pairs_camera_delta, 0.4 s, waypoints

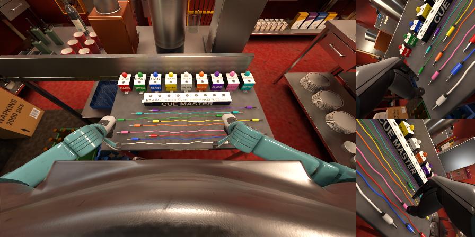R 233 49 564, 30 43 85, -4 -89 46, 13, tips 15 27 124, 15 66 125, 6 44 74. L -310 60 559, -29 44 85, -1 88 -47, 13, tips 15 -27 124, 16 -66 125, 6 -44 74. Base. Head 0 62. Camera 611, 0 -47 -88

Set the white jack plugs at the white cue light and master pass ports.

R: position x=-4 y=+61 z=+26 rotation rx=+0.9 ry=+19.3 rz=-12.3 thumb thumb_x=+0 thumb_y=-1 thumb_z=+0 index index_x=-1 index_y=+0 index_z=+0 middle middle_x=+0 middle_y=+0 middle_z=-1 | L: position x=-2 y=+57 z=+29 rotation rx=+0.7 ry=-19.6 rz=+11.8 grip=+1 thumb thumb_x=+0 thumb_y=+0 thumb_z=+0 index index_x=+0 index_y=+0 index_z=+0 middle middle_x=+0 middle_y=+0 middle_z=+0 | base forward=+0 left=+0 turn_left=+0.0 | head pan=+0.0 tilt=-0.2
